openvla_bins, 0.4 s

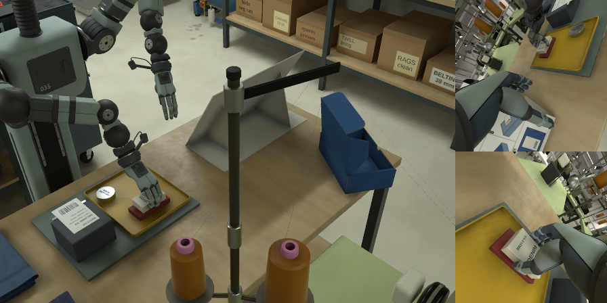R -220 129 1366, 2 78 62, 71 43 -56, 48, tips 13 9 104, 18 68 105, 4 69 105, -11 70 102. L -199 -135 1523, 1 78 62, -33 -58 74, 77, tips 12 6 105, 18 -84 105, 3 -84 105, -11 -85 102. Base. Camera 1808, -1 -79 -61

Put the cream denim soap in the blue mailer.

128 133 131 128 128 128 103 128 128 128 128 128 128 128 128 128 128 128 128 128 128 128 128 128 128 245 128 128 128 128 128 128 128 128 128 128 128 128 128 128 128
